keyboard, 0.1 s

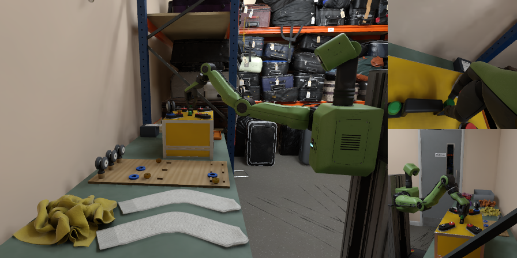R -17 144 1356, 0 100 0, -84 0 54, 5, tips 14 32 124, 16 58 125, 6 45 62, -10 44 56. Base. Camera 391, 0 20 98, 100 0 0

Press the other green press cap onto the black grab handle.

> f5 x5
